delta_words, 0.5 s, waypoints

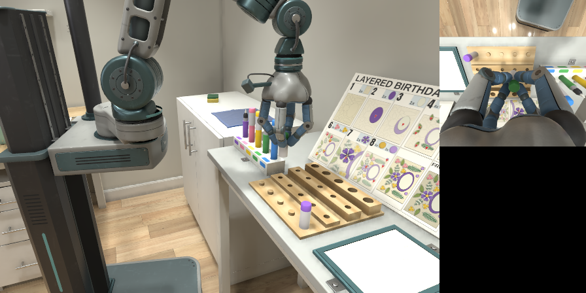R 147 250 644, 1 100 0, 42 0 91, 15, tips 0 -14 156, 17 0 157, 0 19 157, -16 0 156. Base. Camera 406, -1 38 92, 100 3 0

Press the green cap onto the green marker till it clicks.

R left 7 up 54 away 108 tipaway 0 close 14t500522487i466501475m500464475r533501477 B500500500
